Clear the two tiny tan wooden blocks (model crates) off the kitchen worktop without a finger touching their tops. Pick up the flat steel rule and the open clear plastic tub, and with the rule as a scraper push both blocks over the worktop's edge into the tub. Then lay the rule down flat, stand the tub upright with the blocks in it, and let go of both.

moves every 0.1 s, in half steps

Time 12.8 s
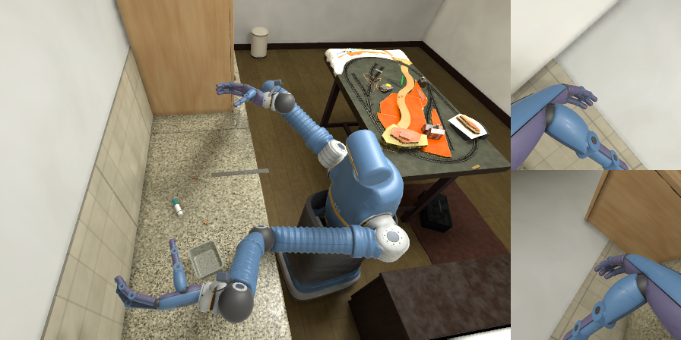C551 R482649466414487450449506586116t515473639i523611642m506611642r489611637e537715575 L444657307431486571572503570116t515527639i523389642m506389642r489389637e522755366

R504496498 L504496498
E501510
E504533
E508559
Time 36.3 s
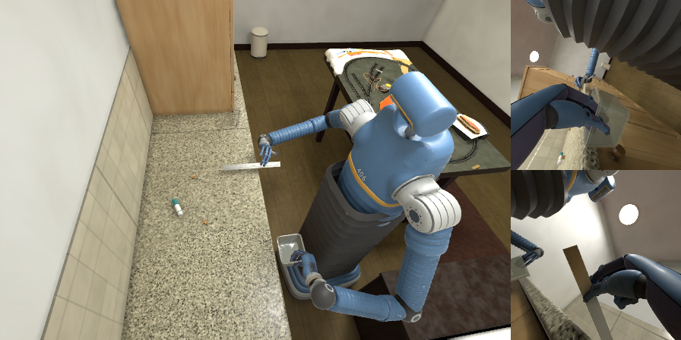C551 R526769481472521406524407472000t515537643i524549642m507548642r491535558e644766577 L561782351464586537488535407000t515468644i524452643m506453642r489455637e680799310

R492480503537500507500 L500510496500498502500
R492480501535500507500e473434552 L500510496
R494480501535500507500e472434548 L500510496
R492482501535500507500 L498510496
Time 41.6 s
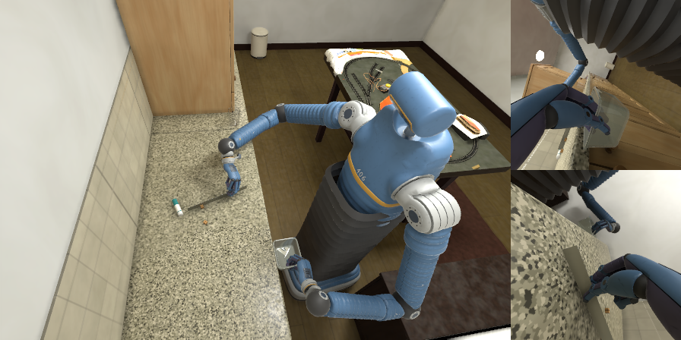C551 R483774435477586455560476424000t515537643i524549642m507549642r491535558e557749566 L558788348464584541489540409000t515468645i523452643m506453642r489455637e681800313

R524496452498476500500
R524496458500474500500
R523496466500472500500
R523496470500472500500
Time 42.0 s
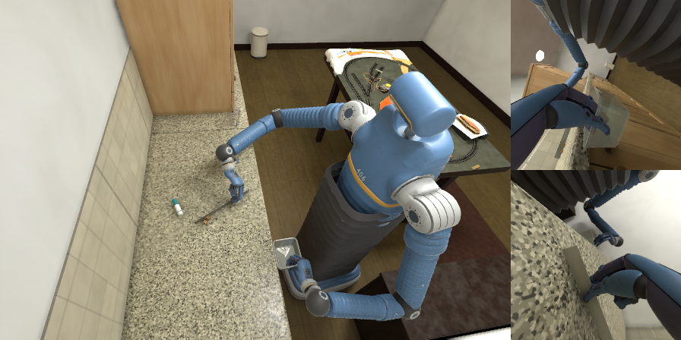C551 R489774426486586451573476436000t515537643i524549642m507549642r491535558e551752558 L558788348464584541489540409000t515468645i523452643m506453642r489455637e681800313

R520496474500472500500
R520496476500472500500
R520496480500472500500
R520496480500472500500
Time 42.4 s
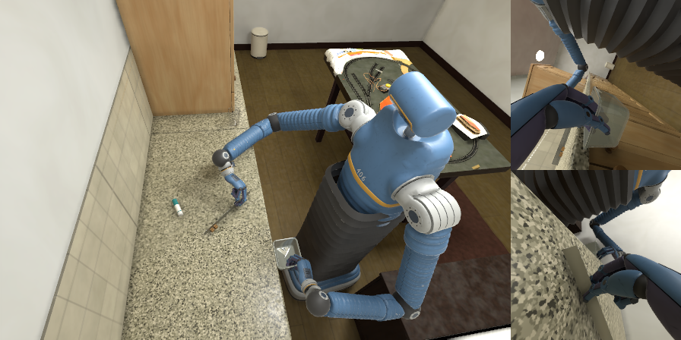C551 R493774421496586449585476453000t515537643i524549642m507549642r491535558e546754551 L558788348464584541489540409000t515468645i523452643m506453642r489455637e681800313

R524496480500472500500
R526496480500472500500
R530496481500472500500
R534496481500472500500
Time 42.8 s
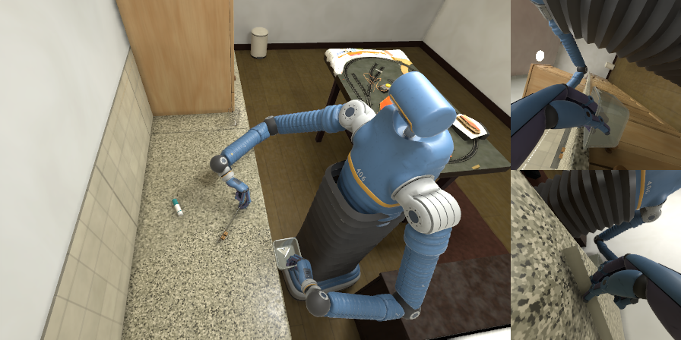C551 R499774417507586449593476471000t515537643i524549642m507549642r491535558e541755544 L558788348464584541489540409000t515468645i523452643m506453642r489455637e681800313

R540496482500474500500
R546498480500476500500
R552496481500478500500
R558496479500482500500e500516480
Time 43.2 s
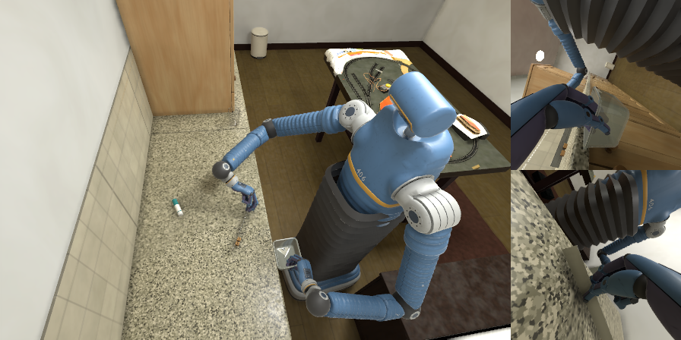C551 R508774413516586451596476488000t515537643i524549642m507549642r491535558e539756539 L558788348464584541489540409000t515468645i523452643m506453642r489455637e681800313

R562496482500486500500
R564496484500490500500
R564496486500494500500
R564496486
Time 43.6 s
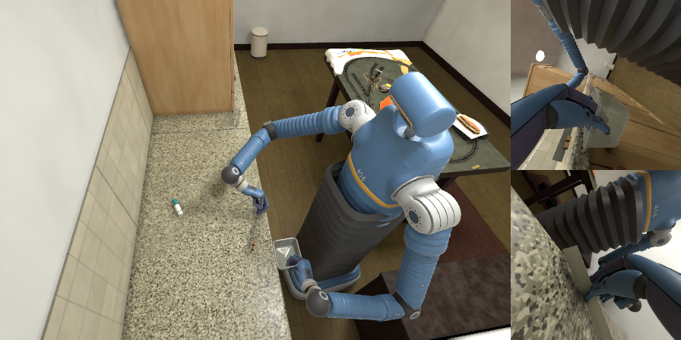C551 R521774410519586453597476496000t515537643i524549642m507549642r491535558e540759537 L558788348464584541489540409000t515468645i523452643m506453642r489455637e681800313

R557498487
R549498488
R537496493
R524496496
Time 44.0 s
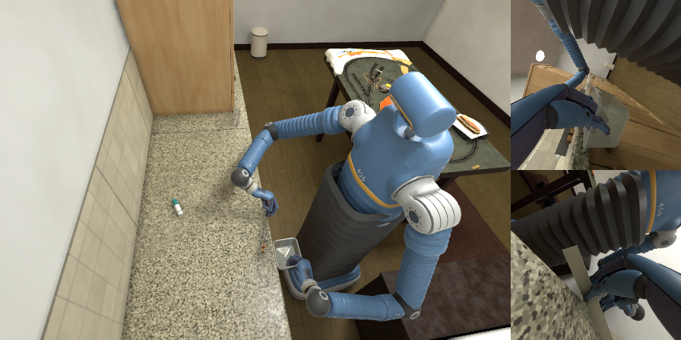C551 R532774407519586453597476496000t515537643i524549642m507549642r491535558e542761538 L558788348464584541489540409000t515468645i523452643m506453642r489455637e681800313

hold
hold
R502496500
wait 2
Lt501483498r501502499
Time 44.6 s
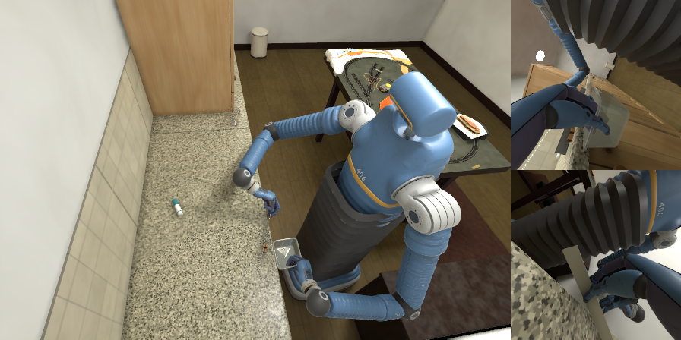C551 R533774407519586453597476496000t515537643i524549642m507549642r491535558e542761538 L558788348464584541489540409000t515468645i523452643m506453642r489455637e681800313

R502498502
L504496502
hold
hold
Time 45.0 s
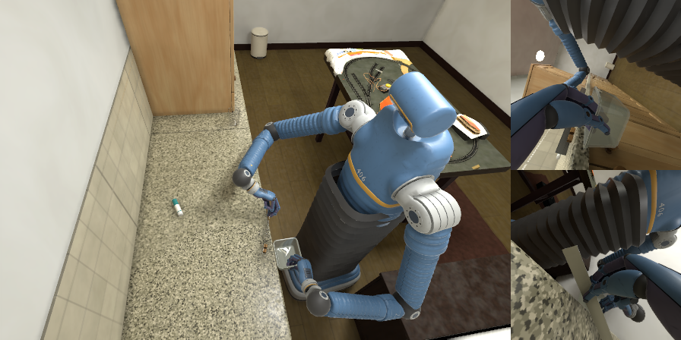C551 R533774407519586453597476496000t515537643i524549642m507549642r491535558e542761538 L558788348464584541489540409000t515468644i523452643m506453642r490454638e681800313

hold
R504496500
R510496499500502500500
R518496498498502498500
R524496496498502498500
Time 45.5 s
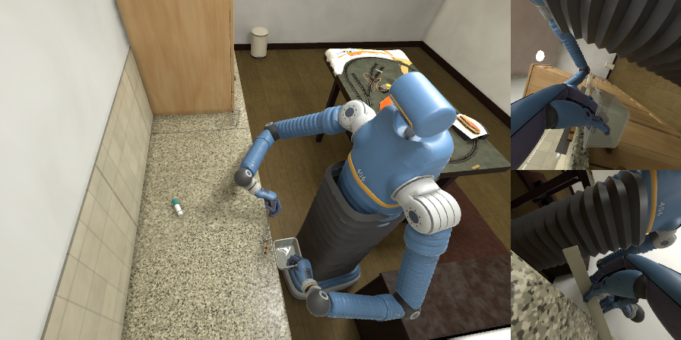C551 R535774407520585452597475495000t515537643i524549642m507549642r491535558e543761539 L558788348464584541489540409000t515468644i523452643m506453642r490454638e681800313

R531496495498502498500
R535496493
R537496491
R537496491
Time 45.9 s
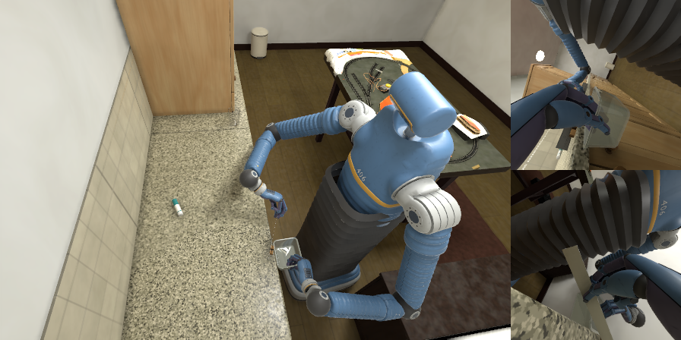C551 R542774405520585452596474494000t515537643i524549642m507549642r491535558e545763539 L558788348464584541489540409000t515468644i523452643m506453642r490454638e681800313

R533498493
R529498495500498500500e509514493
R520498496e507512493
R514496497
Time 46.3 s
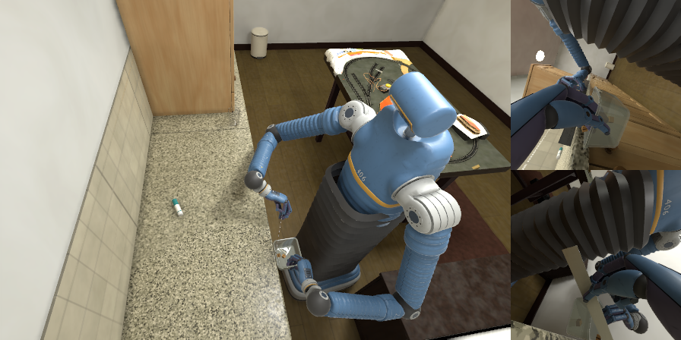C551 R547774404520585452596474495000t515537643i524549642m507549642r491535558e546765538 L558788348464584541489540409000t515468644i523452643m506453642r490454638e681800313

R508496499
hold
hold
R498496500498504498500
R496496498496508496500 L504498500
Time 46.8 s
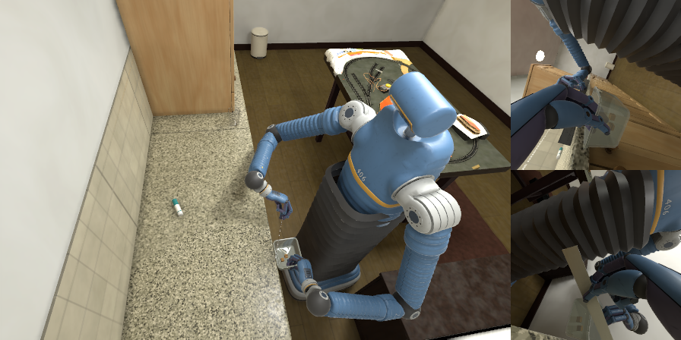C551 R547774403520585451596473494000t515537643i524549642m507549642r491535558e547765538 L558788348464584541489540409000t515468644i523452643m506453642r490454638e681800313

R490494497494516495500 L506498501
R486494497493522493500 L508496503
R480494494491528491500 L508496503
R478494494489532489500 L510498501
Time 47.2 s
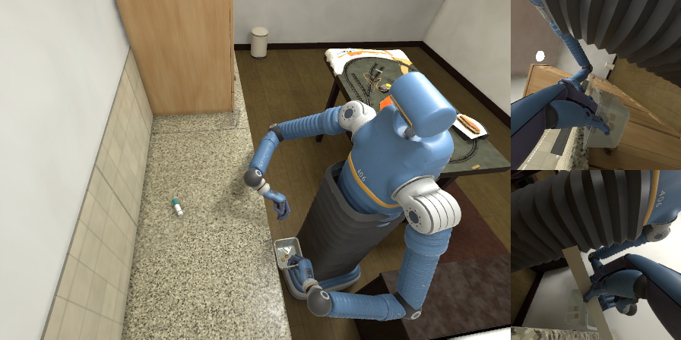C551 R544773402517582445593468481000t515537643i524549642m507549642r491535558e551767542 L559788349464584541489540409000t515468644i523452643m506453642r490454638e682800313

R477492492487534489500 L510498501
R479494492487536489500 L510496501
R479494492487536489500 L510492501
R477494492487534489500 L510488501
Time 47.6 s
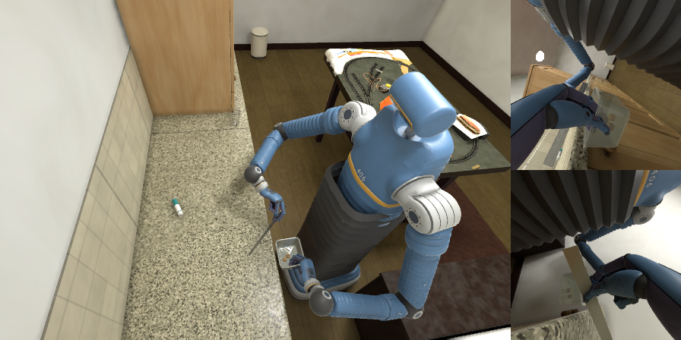C551 R538772400508575435582458462000t515537643i524549642m507549642r491535558e560769548 L561788349464584541489540409000t515468644i523452643m506453642r490454638e684800313

R477496490487534489500 L508478499500498500500
R477498490487534489500 L508468497500496500500e500502502
R475500490487536489500 L508452497500494502500
R475502488489536489500 L506442497500492502500t502483498m500504497
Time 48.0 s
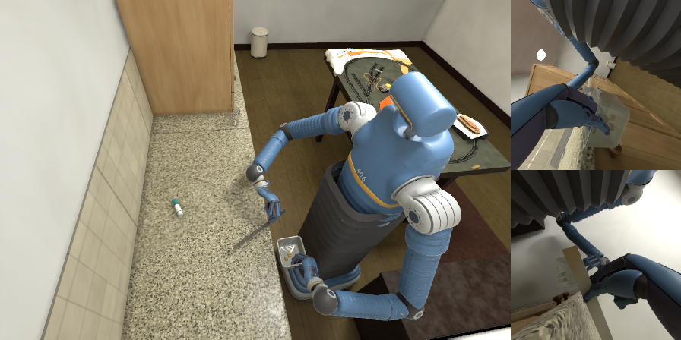C551 R532772397498569427566447447000t515537643i524549642m507549642r491535558e568773551 L562782348463584540491540409000t515468644i523452643m506453642r490454638e684799313

R475504488489534489500e546528500 L507436495500492502500
R475506486487534491500 L505436494500492502500
R475506486487534491500 L503438494500490502500e479500490
R477506488489532491500 L499442494500488502500e477500492
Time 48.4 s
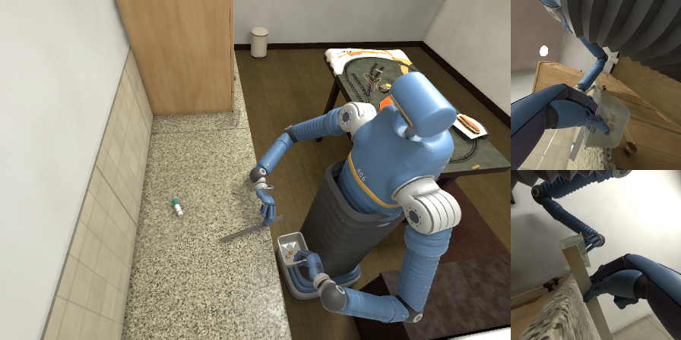C551 R526773394484563424547437438000t515537643i524549642m507549642r491535558e577778551 L563769347459583537497539408000t515468644i523452643m507453641r490454638e681799309

R481506490491526491500t503518498m499493497 L486452495500486502500e474502498
R487506493492520495500 L472464493498482502500e470504503
R492506495496512498500 L456480494498476504500e470510515
R498504498t502513498i498492496m500494497 L446490495498472504500e470514523
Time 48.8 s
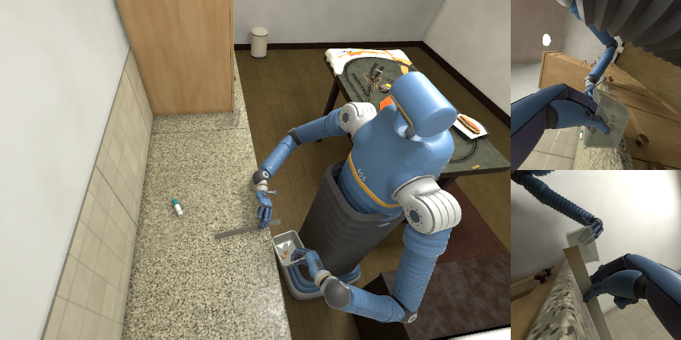C551 R522775392476560424535432435000t515537644i524549642m506549642r491535558e583781550 L557762345453583530509538408000t515468644i523452643m507453641r490454638e675800310

R500500500500502500500t500504500i499497499m500498499 L440496495500470504500e469516529
R502496502t500499500i500501500m500501500 L438498492497470506500e467516531
R502494502 L438500494497470506500e467516535
R502492502i500501500m500501500 L440500495497470506500e466516537
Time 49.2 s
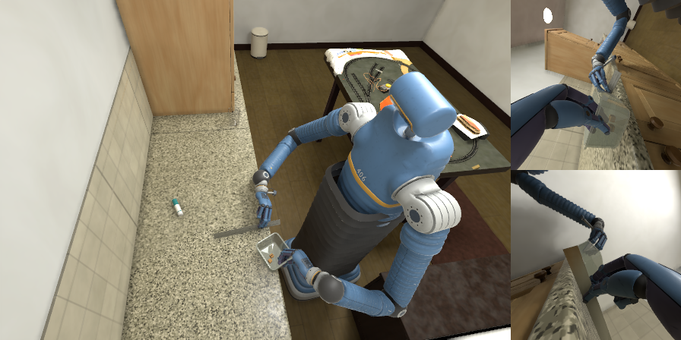C551 R521775392476560424534432435000t515535644i524551643m506550643r491535558e583781550 L543762343446582518527537411000t515468644i523452643m507453641r490454638e667803316

R502488504t500499500m500501499 L448500495498474504500e471512535
R502486504t500497501i500503500m500503500 L460504496498480504500e479510530
R502484504t500493501i500506500m500506500r500498503 L474508498498486504500e492508525
R501486506t500493500i500505499m500504500r500498506 L486512497e502506518
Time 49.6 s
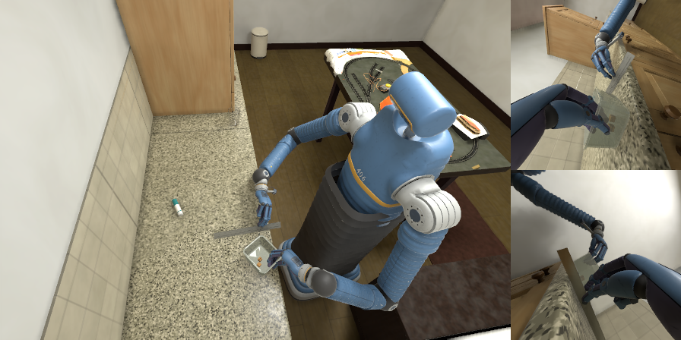C551 R521773393476560424534432435006t515532644i524554643m506553642r491535559e582780551 L533763342442581508540537416000t515468644i523452643m507453641r490454638e663805322

R502488504t500496500i500502500r500498507 L496512498500496502500
R500490502r500499507 L500510500
Ri500499500r500498506 L502508500
R502496500 L502504498
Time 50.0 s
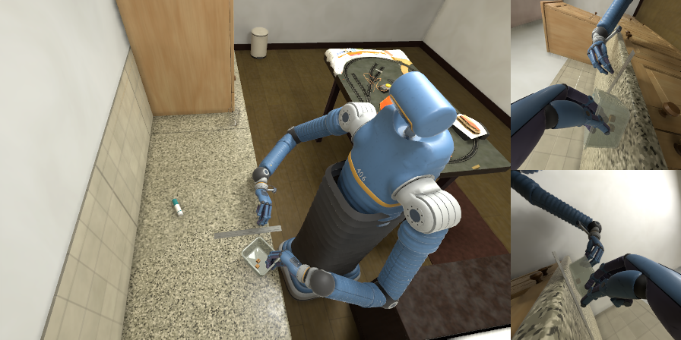C551 R521771394476560424534432435012t515528644i524556643m506555642r491532568e582779552 L532766342442581507541537417000t515468644i523452643m507453641r490454638e664806324

Rr500499503
L502500500
L502500500
hold
R502496500t500498500i500502500m500502500 Lt502487499i498509496m499503499
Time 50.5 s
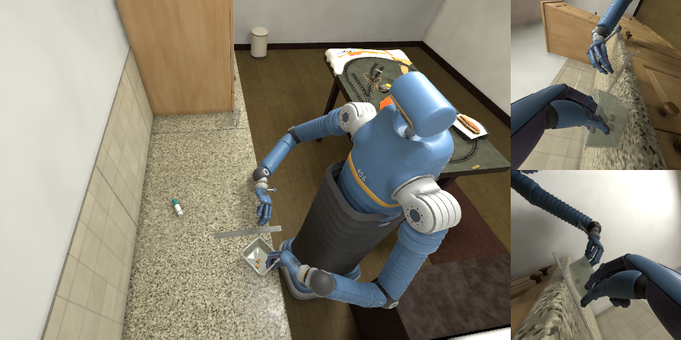C551 R521772394476560424534432435012t515528644i524555642m506555642r491531571e582780552 L532766342442581507541537417000t515468644i523452643m507453641r490454638e664806324

R502490500t500494500i500506500m500506500 L502498500t501496500i499503499m500501500r500501500
R502482500t500491500i500509500m500509500 Lt500501500i500499500m500499500r500499500
R502468498t500489500i500511500m500510500 L502496498
R502456500t500488500i500511500m500511500 Lt500501500m500499499r500499500
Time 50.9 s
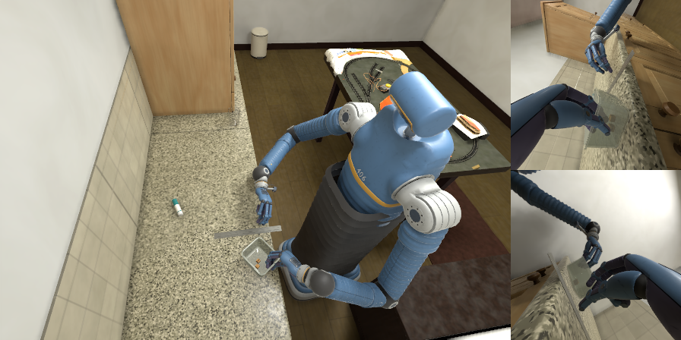C551 R521768394476560424534432435029t515520644i524564642m506564642r491531571e580778552 L532766342442581507541537417003t515469644i523451643m506452642r490453638e664806324

R503446506t500489499i500510500m500510500 L502496500t500501500i500499499m500499499r500499500
R507444517 L502492500t500503501i500497500m500497500r500497500
R509444531 L502482500t500508500i500491499m500492500r500491500
R510446541 L504470498t500510500i499488499m500489501r500491499
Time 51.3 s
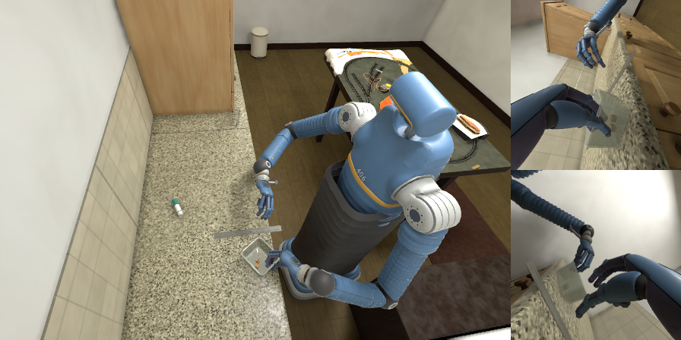C551 R522758398476561424534432435049t515510644i524574642m506574642r491531571e576773557 L532764342442581507541537417010t515473645i523447643m506448641r490449638e663806323

R514448549 L509456495t500511500i499488500m500488501r500491499e474496482
R515452554 L513446487t500511500i500489500m500488501r500490500e470492475
R513458551 L520440474i500493500m500491500r500489500e475490468
R512462543 L530442463r500490500e484486460
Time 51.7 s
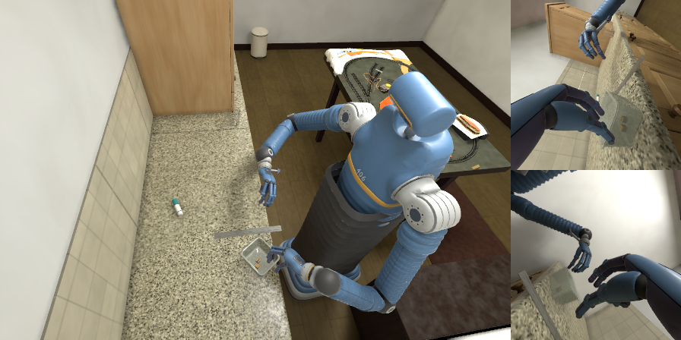C551 R524748409476560424534432435049t515510644i524574642m506574642r491531571e579765567 L535754339442581507541537417038t515486644i523433642m506433642r490436637e658804318

R509472529 L534450457t500501500e495486461
R507480517 L532460459e503486466
R503490508 L525472468t500499500e504488474
L518480480e503492484
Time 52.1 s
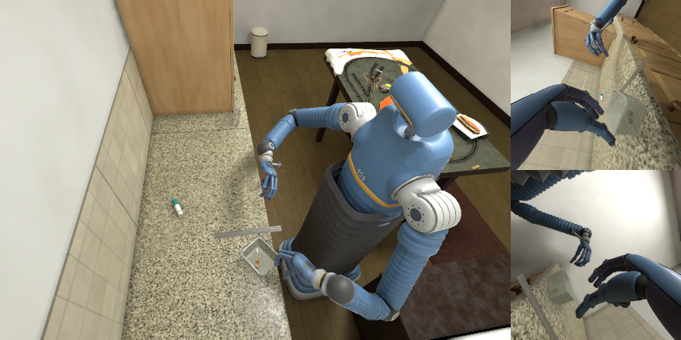C551 R525744414476560424534432435049t515510644i524574642m506574642r491531571e581761572 L541746331442581507541537416041t515487644i523431642m506431642r490430637e658801311

L511490489
hold
hold
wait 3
L502498496
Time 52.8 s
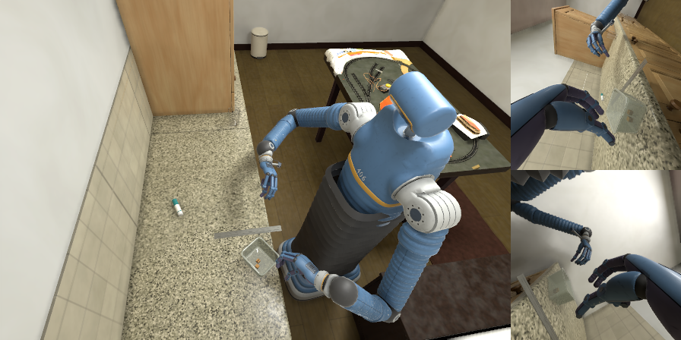C551 R525744414476560424534432435049t515510644i524574642m506574642r491531571e581761572 L542745330442581507541537417040t515486644i523431642m506431642r490430637e658801310

R504496498
hold
hold
hold
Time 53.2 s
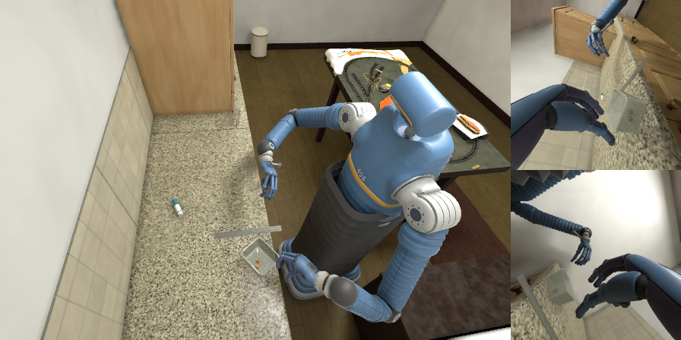C551 R525744414476560424534432435049t515510644i524574642m506574642r491531571e581761572 L542745330442581507541537417040t515486644i523431642m506431642r490430637e658801310

hold
hold
hold
hold
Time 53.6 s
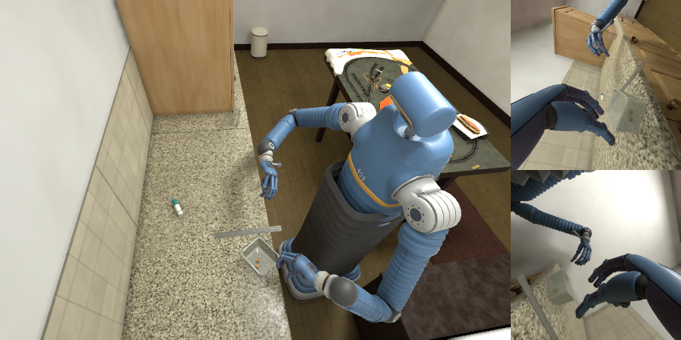C551 R525744414476560424534432435049t515510644i524574642m506574642r491531571e581761572 L542745330442581507541537417040t515486644i523431642m506431642r490430637e658801310

done
